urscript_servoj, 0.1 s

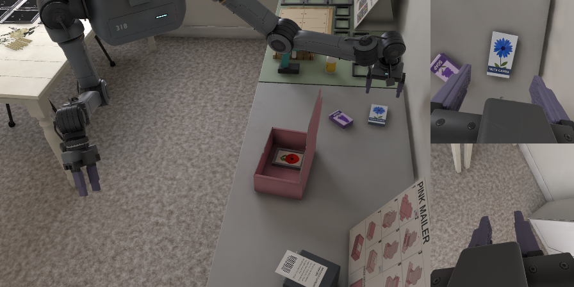R joints -6 -5 13 127 -7 -86 -47, 473 -316 183, 57 -7 -82, 51 -76 42, 36. L joints 28 35 25 55 27 -100 71, 418 724 130, -13 11 -98, 67 74 0, 90. Torso joints 577. Base. Camera 1430 -184 1131, -70 19 -68, 35 93 -10
servoj([-0.0991, -0.0902, 0.2296, 2.2143, -0.1148, -1.4944, -0.8288]) # right
rq_move(157) # right
servoj([0.4961, 0.6036, 0.4400, 0.9681, 0.4778, -1.7415, 1.2398]) # left
rq_move(10) # left
set_torso([0.577])
set_base([0.000, 0.000, 0.0000])

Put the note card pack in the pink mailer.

servoj([-0.0937, -0.0866, 0.2247, 2.2206, -0.1020, -1.5070, -0.8361]) # right
servoj([0.4956, 0.6073, 0.4366, 0.9767, 0.4802, -1.7526, 1.2385]) # left
set_torso([0.553])
set_base([0.000, 0.000, -0.0001])
